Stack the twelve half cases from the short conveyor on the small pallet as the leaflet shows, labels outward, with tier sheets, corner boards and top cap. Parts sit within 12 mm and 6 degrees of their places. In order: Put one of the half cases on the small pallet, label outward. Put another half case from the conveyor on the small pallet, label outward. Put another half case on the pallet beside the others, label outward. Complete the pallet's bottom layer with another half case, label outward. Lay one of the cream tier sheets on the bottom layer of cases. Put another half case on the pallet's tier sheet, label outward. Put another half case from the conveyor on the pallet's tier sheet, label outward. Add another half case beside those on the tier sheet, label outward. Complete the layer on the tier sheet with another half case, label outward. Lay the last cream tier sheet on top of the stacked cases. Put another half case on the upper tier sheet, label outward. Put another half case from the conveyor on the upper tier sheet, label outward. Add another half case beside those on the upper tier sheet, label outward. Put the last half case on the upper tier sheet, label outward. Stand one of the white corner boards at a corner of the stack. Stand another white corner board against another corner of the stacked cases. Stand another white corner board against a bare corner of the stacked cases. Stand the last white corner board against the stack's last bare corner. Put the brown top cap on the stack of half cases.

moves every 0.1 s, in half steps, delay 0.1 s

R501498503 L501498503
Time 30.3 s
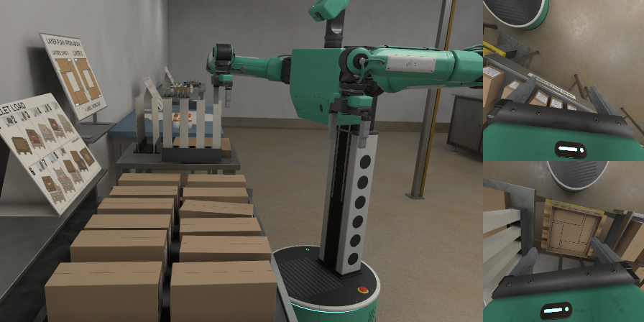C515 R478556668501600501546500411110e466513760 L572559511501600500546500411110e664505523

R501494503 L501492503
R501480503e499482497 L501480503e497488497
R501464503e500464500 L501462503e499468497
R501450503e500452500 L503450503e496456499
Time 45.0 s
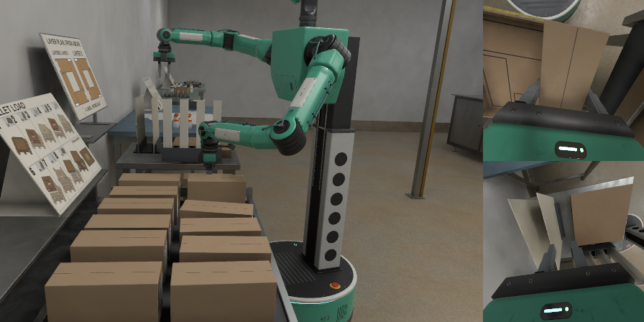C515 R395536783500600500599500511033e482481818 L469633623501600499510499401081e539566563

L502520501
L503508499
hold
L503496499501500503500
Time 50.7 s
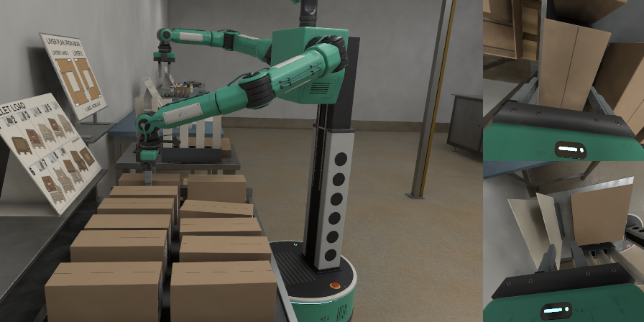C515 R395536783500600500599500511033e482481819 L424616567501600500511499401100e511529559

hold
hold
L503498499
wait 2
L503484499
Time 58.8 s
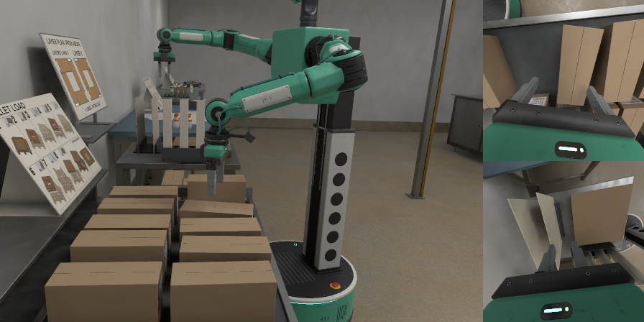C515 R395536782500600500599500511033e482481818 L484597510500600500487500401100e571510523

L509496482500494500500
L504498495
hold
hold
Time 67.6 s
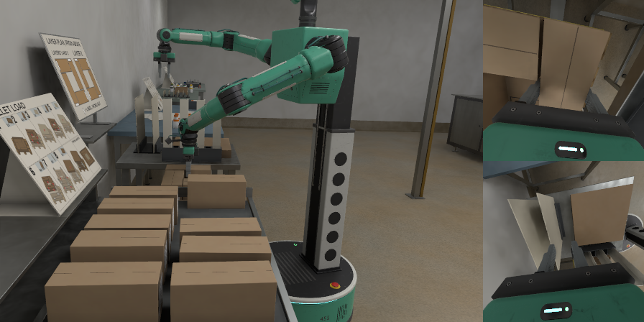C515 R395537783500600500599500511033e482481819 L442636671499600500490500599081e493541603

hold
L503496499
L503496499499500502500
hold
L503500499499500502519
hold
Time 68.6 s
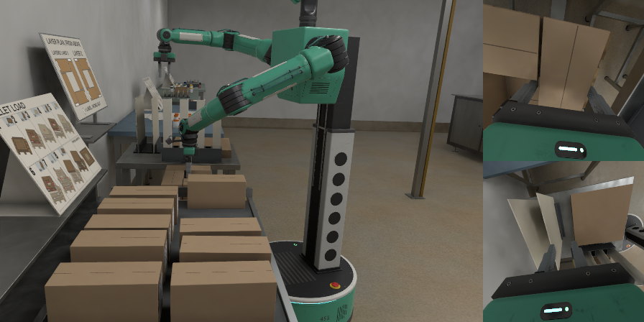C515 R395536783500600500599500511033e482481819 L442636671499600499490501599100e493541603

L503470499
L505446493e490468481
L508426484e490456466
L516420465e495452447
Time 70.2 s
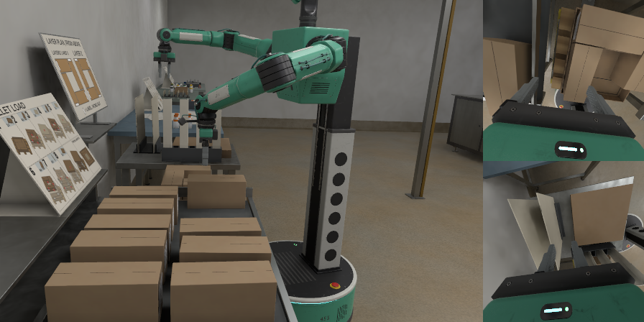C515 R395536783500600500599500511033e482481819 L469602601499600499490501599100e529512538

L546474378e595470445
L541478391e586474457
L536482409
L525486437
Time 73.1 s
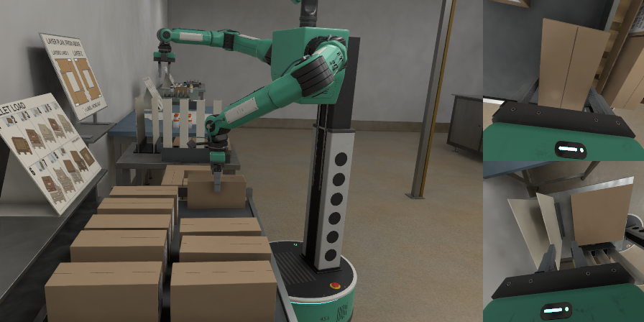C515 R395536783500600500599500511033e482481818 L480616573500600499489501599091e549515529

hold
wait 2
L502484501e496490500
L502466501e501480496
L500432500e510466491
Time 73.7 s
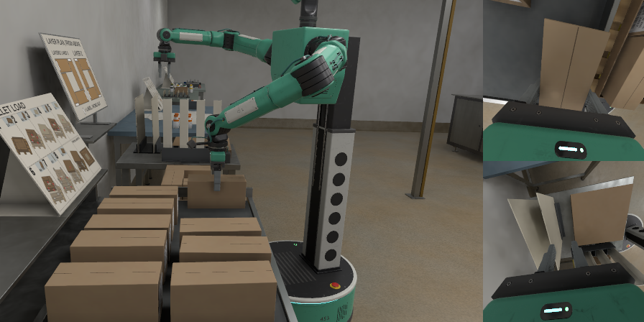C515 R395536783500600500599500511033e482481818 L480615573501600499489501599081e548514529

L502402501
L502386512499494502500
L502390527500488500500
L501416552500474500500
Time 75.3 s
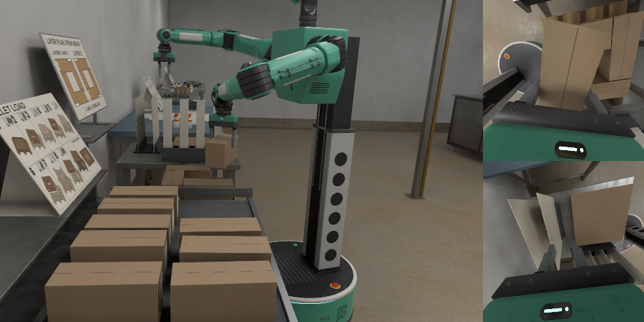C515 R395537783500600500599500511033e482481819 L481596646501600499402501519081e508523559

L504548571503464499500
L505564536502480501500
L505574515502492501500
L504572501500498500500e509536516
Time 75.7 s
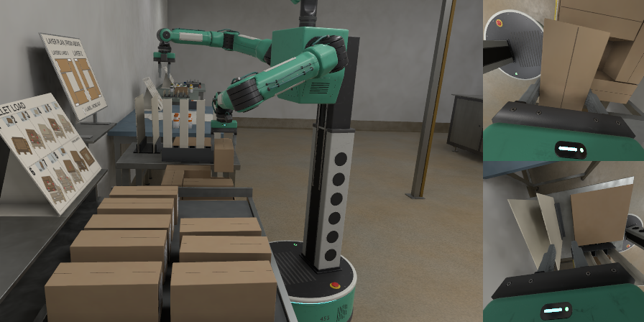C515 R395537783500600500599500511033e482481819 L481607663501600500400501491081e503535573

L501560496e506526513
L501542496e505518509
L503524497e505512504
L503508497e501504503
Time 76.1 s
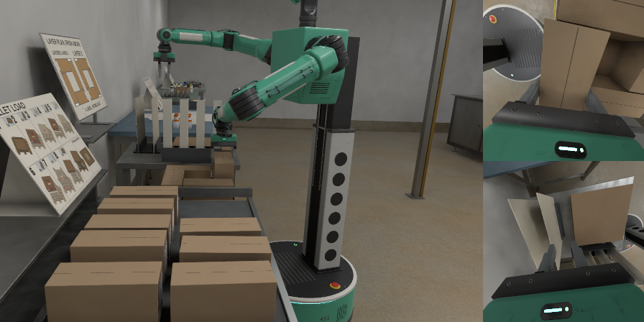C515 R395537783500600500599500511033e482481819 L481621663501600500401501490081e504542576

Le499500502
hold
hold
hold
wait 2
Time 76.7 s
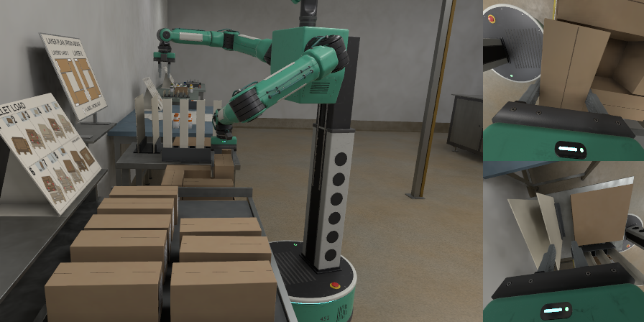C515 R395537783500600500599500511033e482481819 L482623663501600500401501490081e505543576

L501494498
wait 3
L501494496499498502500
L498498493
L497508490
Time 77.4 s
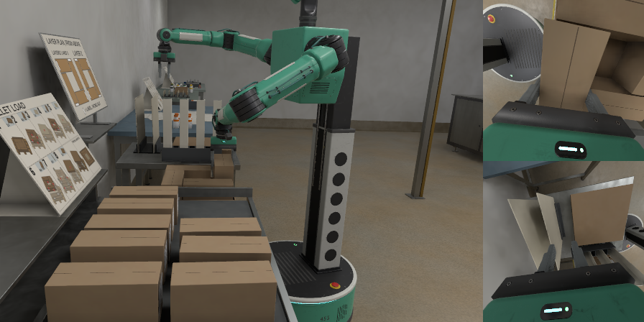C515 R395537783500600500599500511033e482481819 L481623662501600499401500489081e505543576

L496520488499498502500
L496532490
L497538492
L499536497
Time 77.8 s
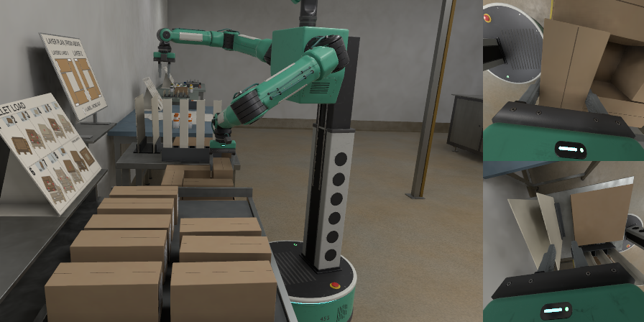C515 R395536783500600500599500511033e482481819 L480629660500600499401500488081e507546576

L501532498
L503520499
L503508497
L503500499
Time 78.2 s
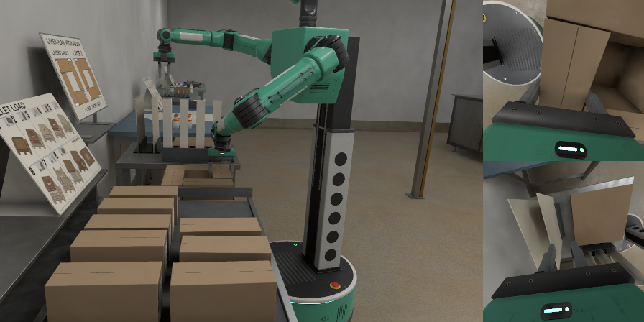C515 R395537783500600500599500511033e482481819 L480636660500600499401500488081e508548578

hold
hold
R494508493 L503500499501500503519
R486522486501500498500
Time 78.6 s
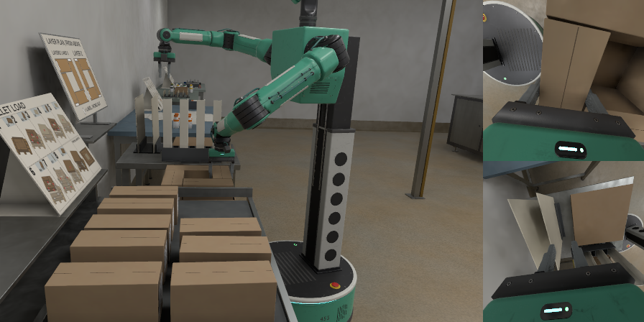C515 R395536783500600500599500511033e482481819 L480636660500600499401500488081e508549578

R471542476 L501498498
R459558467501500498500 L501494498500500500500
R459570467501500496500 L501486498
R466572472e451512450 L503472499e491482494
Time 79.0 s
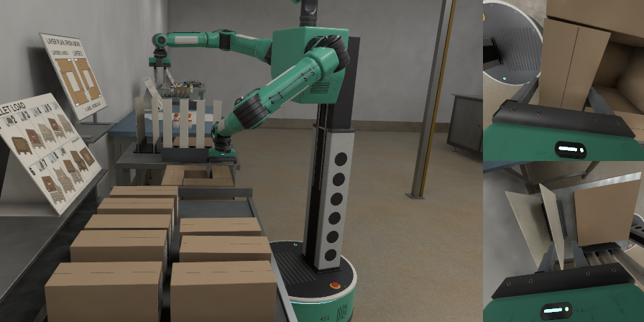C515 R389545778502600500599498511033e475482813 L480636660500600499401499488100e508549577

R479566481 L504446495500498500500e489470485
R493554491 L507422488500492500500e492464476
R501538496500500500500 L510408470500482500500e504460458
R503522499 L514404449500468500500e516456442
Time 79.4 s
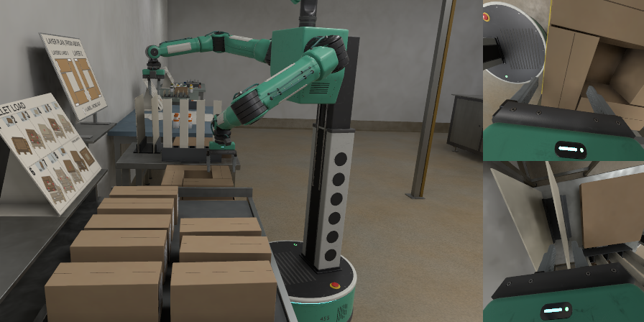C515 R383560774503600501599497511033e468485806 L480626659500600499401500486100e506543574

R503510497 L518410423500454500500
L522420406500442500500
L525426394500432500500
L526430390501428498500
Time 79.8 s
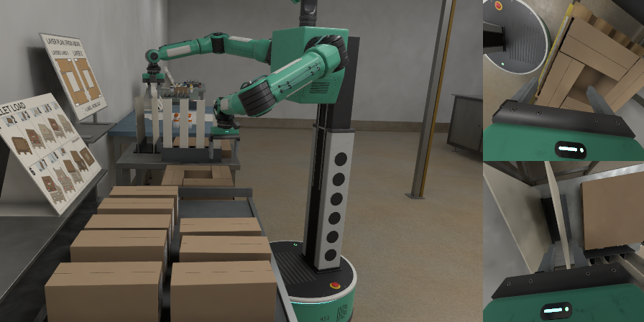C515 R383564774504600501599496511033e467486805 L483607644499600499410499456100e514535558

L526430386499428497500e583458415
L527430388499430497500e584452424
L526430390500428500500e593452429
L526432392500430500500e596454437
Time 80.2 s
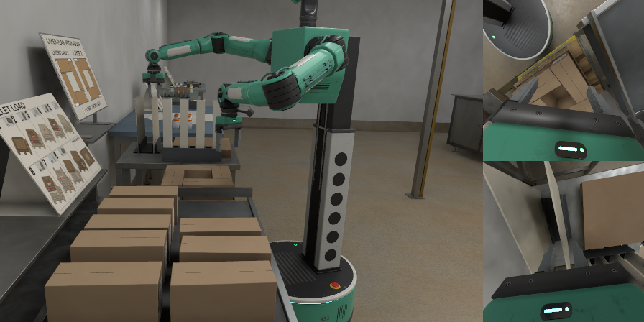C515 R383564774504600501599496511033e467486805 L489590618500600499450499414100e537524536

L524440402501438498500
L520450417501448498500
L515464441498464499500
R502498501500500500467 L510476463498476499500
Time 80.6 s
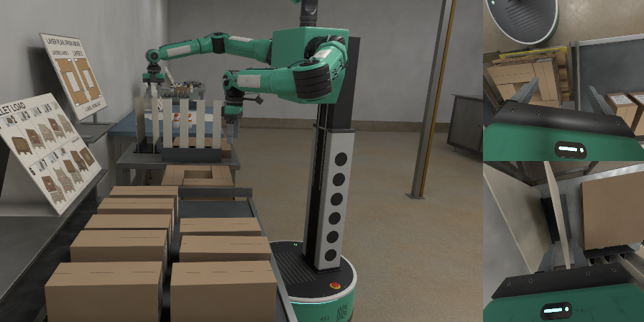C515 R383564774504600501599496511033e467486805 L493579601500600500486500401100e551517529

R502498501 L505488483
L502496494500496500500
hold
hold
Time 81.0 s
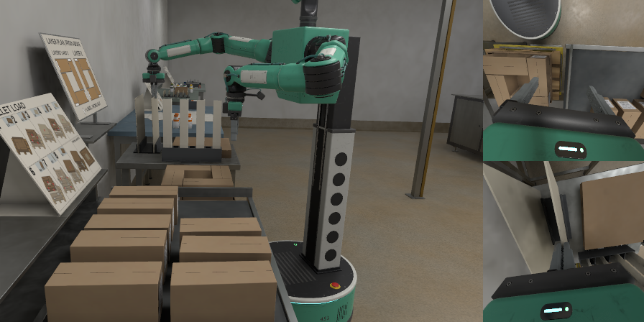C515 R383564774504600501599496511002e467486805 L493576596501600499498499400100e555515527

hold
hold
R503484499 L503498499502500501500
R503468497 L502498501503500503500
R505450487 L502498501506500507500
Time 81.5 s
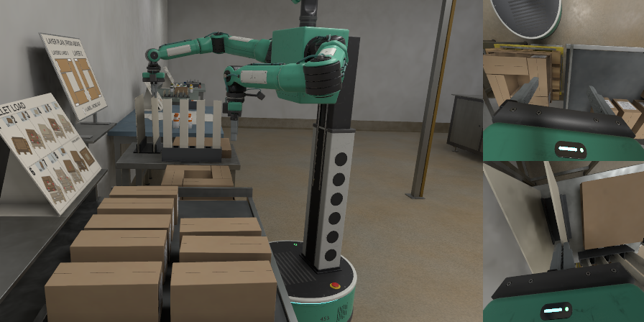C515 R383562774504600501599496511002e467486805 L493576596500600500498500400100e556515527

R506440474 L502498501508500507500
R508434452 L500498500512500509500
R511438429e486472475 L499498502513502511500
R513448406499500502500e479468466 L499498504516502515500
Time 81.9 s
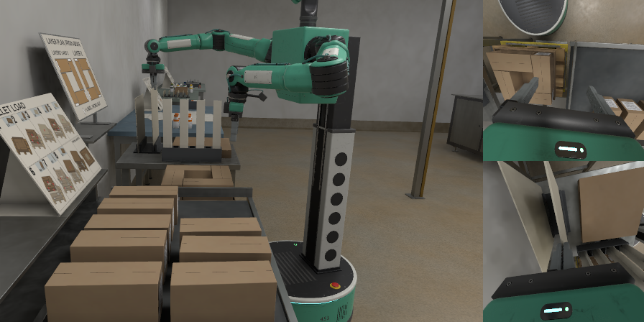C515 R384549765503600501599497511002e467481804 L493576597493599508497508400100e561515526

R514462394 L499498504517500517500
R514472389 L499496504517500517500
R514480389e467482446 L499496504518500516500
R514488387e467484442 L498496506518500516500
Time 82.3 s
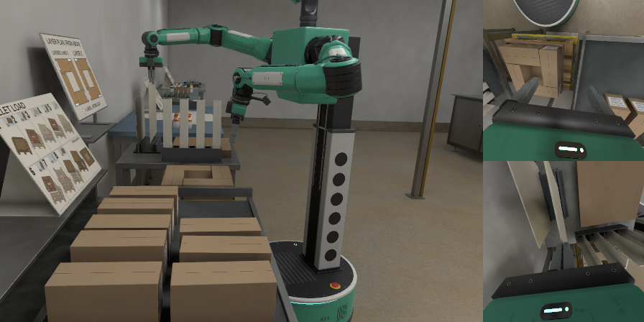C515 R386543745503600501599497511002e463477798 L492576597483597518495518402100e568515524

R515492386499500502500e465486437 L499496504516500515500
R515494386e466488433 L499496502511500511500
R515494386e467490427 L501496503510500508500
R513496385e468494423 L501498503508500507500
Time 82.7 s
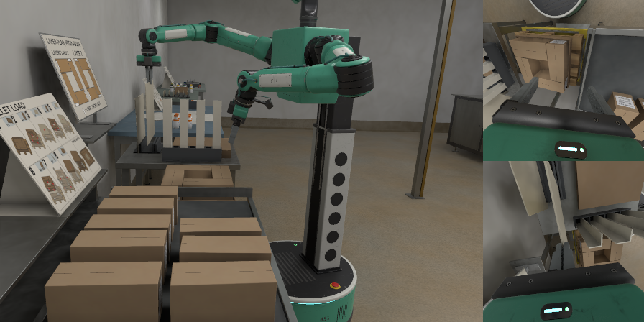C515 R389542720502600501599498511002e457473786 L492575598474593528493527404100e576514523

R514496387e470494419 L501498503
R514494387499500502500e473492416 L501496503501500503500
R516496388e476498415
R518496389e478504414 L502498501
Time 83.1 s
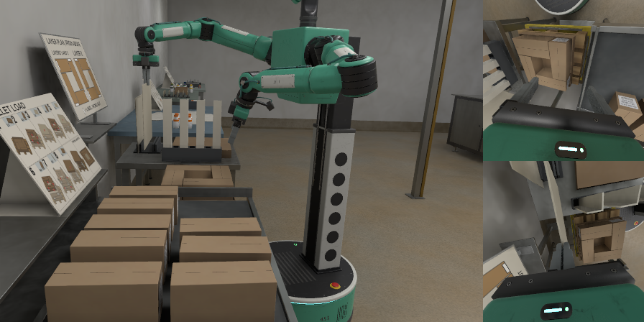C515 R391541696501600501599499510002e451471769 L491575598472591530493529405100e579514523

R519498387e481502406
R518496389e486502404
R521496386499500502500e490506401
R521498388e496508402
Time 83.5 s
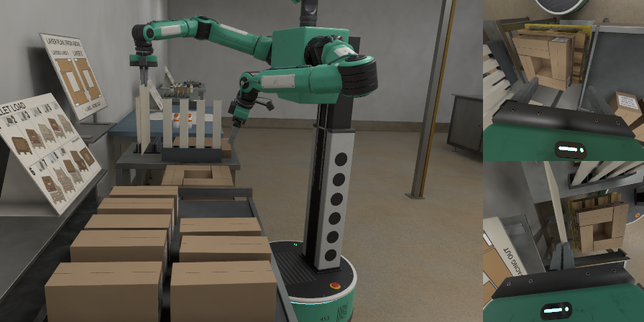C515 R395541668501600501599499510002e447471746 L491575598472591530493529405100e579514523

R520498390e500510397
R519498404e503514406
R516498416e508514419
R512498442499500502500
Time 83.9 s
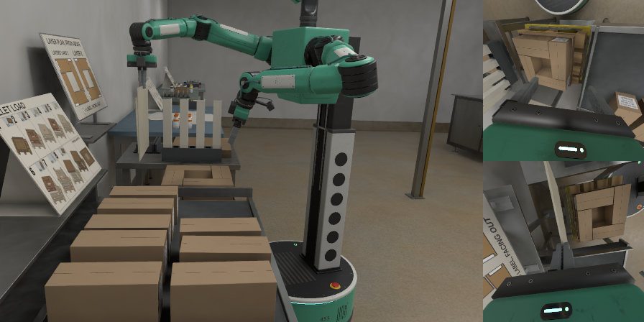C515 R399541647501600501599499510002e447473726 L491575598472591530493529405100e579513523

R508498464
R503498486
R503498499
hold
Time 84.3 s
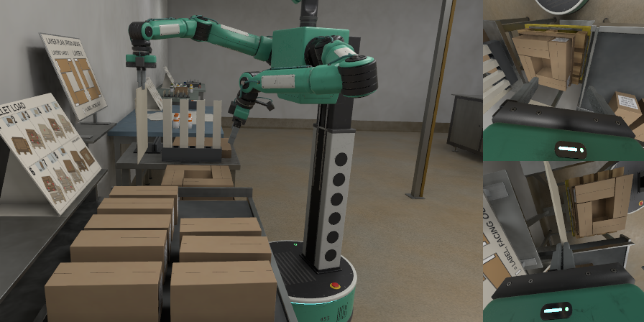C515 R400541641500600501599500510002e448474722 L491575598472591530492529405100e579513523

hold
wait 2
R502498505 L500498504
R501498509
L502498505
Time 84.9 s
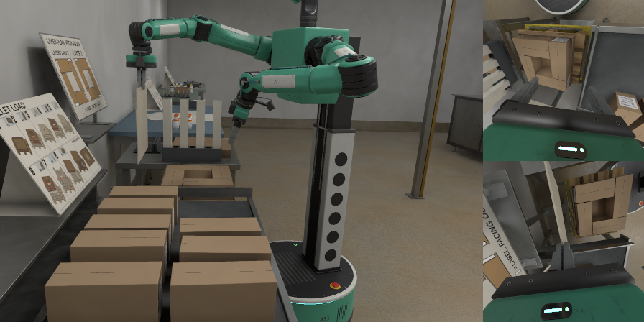C515 R400541642500600501599500511002e448474722 L491575598472591530493530405100e579514523

hold
hold
hold
B500502497
R501498503 B499509489
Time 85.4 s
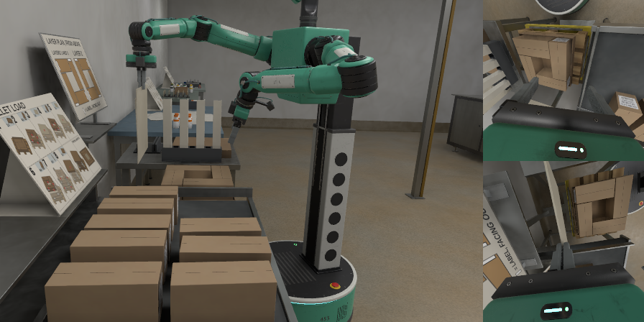C515 R400541642500600501599500510002e448474722 L492575598472591530492529405100e578514523

B498520478
B496532466
B496541456
L503500497 B495550446
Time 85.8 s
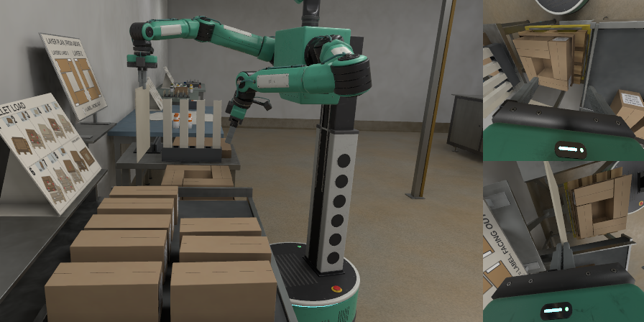C515 R400541647500600500600500504002e453474723 L489575598474591532487529405100e572514517

B495557439
B495562433
B496565428
B496568426
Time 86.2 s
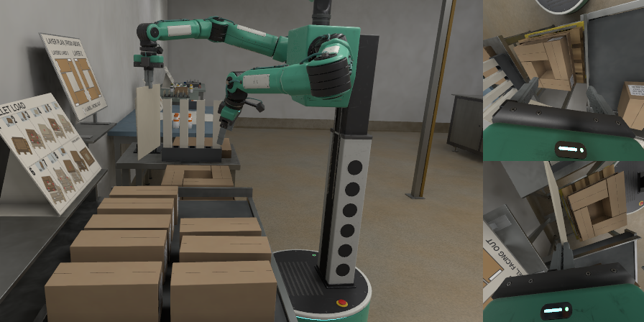C515 R405541657500600500599500484002e475474722 L483575592480591537468529410100e543514494

B495569426
B495566429
B496562432
B496557437
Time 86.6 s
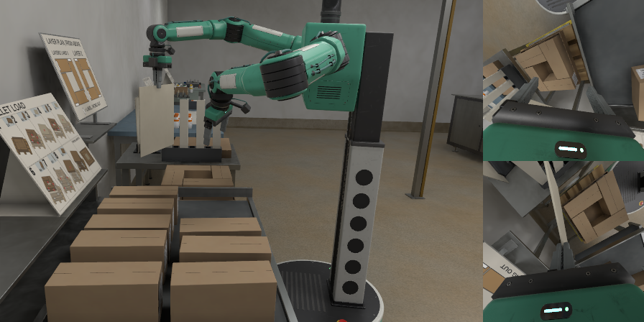C515 R411541667500600501594500466002e489474718 L475575587488591540452530418100e520514482

B496549446
B496541455
B497531466
B497521477
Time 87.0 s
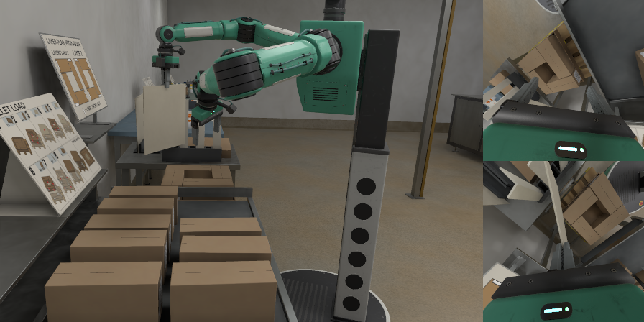C515 R418541675500600500587500451002e503474713 L468575586494591541439530427100e495514475

B498510489
hold
hold
hold
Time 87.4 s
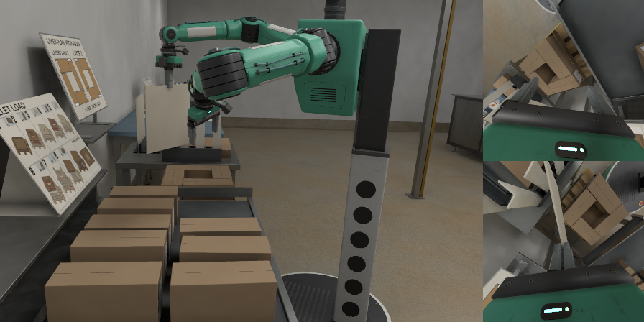C515 R420541677500600500585500447002e507474711 L466575586496591541436530429100e488514473

hold
hold
hold
hold
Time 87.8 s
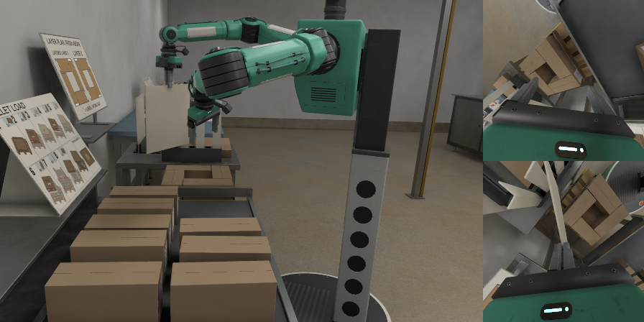C515 R420541676500600500585500447002e507474710 L466575586496591541436530429100e489514473

hold
R511504500500498504500
R519512497503496510500
R533522494504494517500
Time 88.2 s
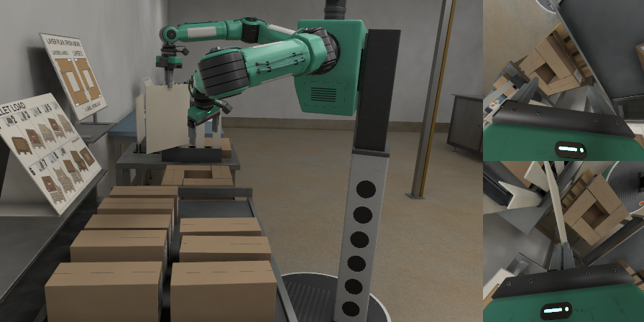C515 R420542676500600501585501448002e508473711 L466575586496591541436529429100e489514473

R544532492506492524500
R556542490507490531500
R563546486508490535500e541478548
R567548483508488535500
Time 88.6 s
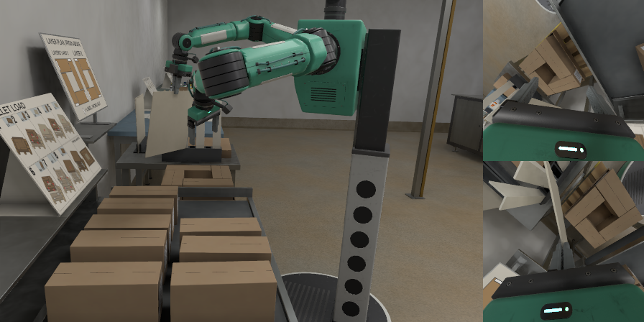C515 R428549675482598505587518453002e515470722 L466575586496591541436530429100e489514473

R568548482508486535500
R568550482508486535500
R565548483508488535500
R564550485508488535500
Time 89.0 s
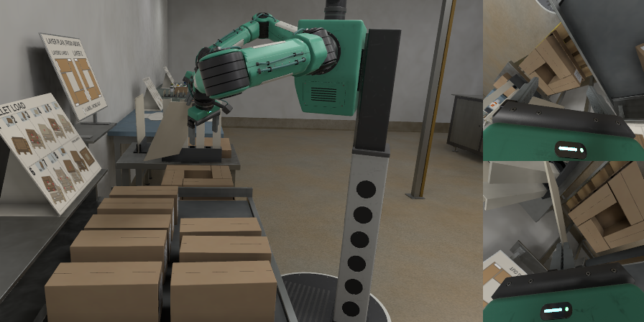C515 R442559671456590507582543463002e522467729 L466575586496591541436530429100e489514473

R565548483509488536500
R563550482509488536500
R559550480509486538500
R557554480509486538500e503624525
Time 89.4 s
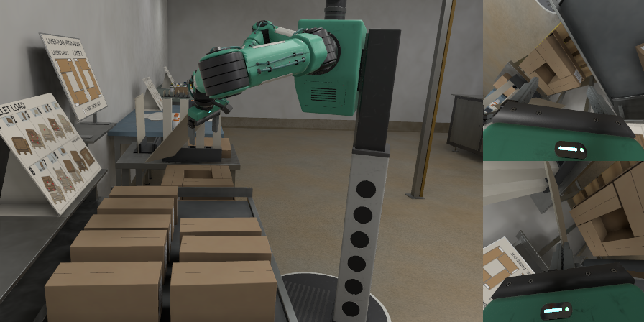C515 R456570667434575508571565473002e523477735 L466575586496591541436529429100e489514473

R556554479509488538500e514648529 Le497500503
R556556479508488540500e523654522
R556554479508488540500e538654517
R556556479509488538500e553652512
